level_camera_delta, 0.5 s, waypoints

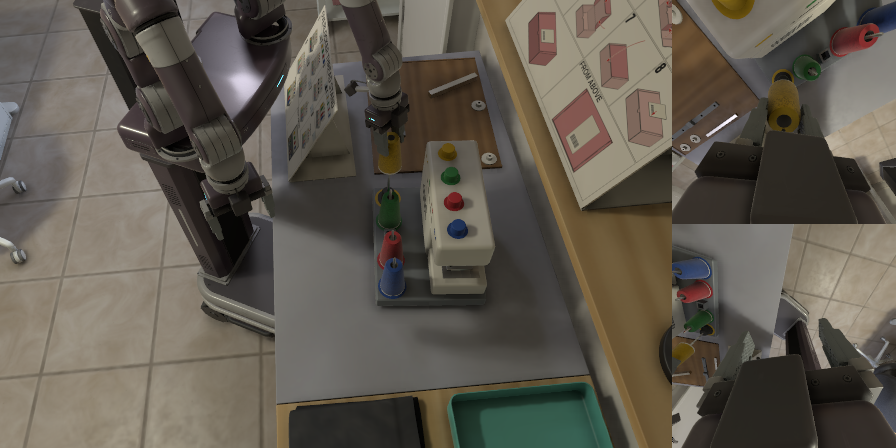R -214 849 577, 0 100 0, -89 0 -45, 94. L 80 968 863, 10 99 -9, -69 0 -73, 44. Base. Camera 1226, -4 83 55, 100 5 0

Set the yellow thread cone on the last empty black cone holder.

R500500500 L499569501500500500495 B500500500
